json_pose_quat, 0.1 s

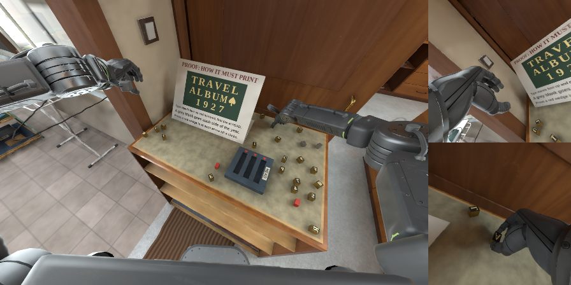R 698 -281 35, 15 22 -96, 82 -57 -1, 10, tips 13 24 104, 13 56 104, 5 37 61, -8 34 55, -18 33 49. L 544 262 316, 47 -1 -88, -88 0 -47, 31, tips 13 -18 104, 18 -61 105, 3 -61 105, -10 -62 102, -23 -64 92. Base. Camera 131 4 540, 64 3 -76, 5 -100 0
{"right": {"position": [0.698, -0.281, 0.035], "rotation": [0.065, -0.879, -0.457, -0.116], "gripper": 0.010, "thumb": [0.013, 0.024, 0.104], "index": [0.013, 0.056, 0.104], "middle": [0.005, 0.037, 0.061], "ring": [-0.008, 0.034, 0.055], "little": [-0.018, 0.033, 0.049]}, "left": {"position": [0.544, 0.262, 0.316], "rotation": [0.168, -0.686, 0.687, -0.173], "gripper": 0.031, "thumb": [0.013, -0.018, 0.104], "index": [0.018, -0.061, 0.105], "middle": [0.003, -0.061, 0.105], "ring": [-0.010, -0.062, 0.102], "little": [-0.023, -0.064, 0.092]}, "base": [0.000, 0.000, 0.000]}

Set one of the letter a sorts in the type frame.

{"right": {"thumb": [0.013, 0.025, 0.104], "index": [0.013, 0.055, 0.104], "middle": [0.005, 0.037, 0.062], "ring": [-0.008, 0.034, 0.056], "little": [-0.018, 0.033, 0.050]}, "left": {"index": [0.018, -0.062, 0.105]}, "base": [0.000, 0.000, 0.001]}
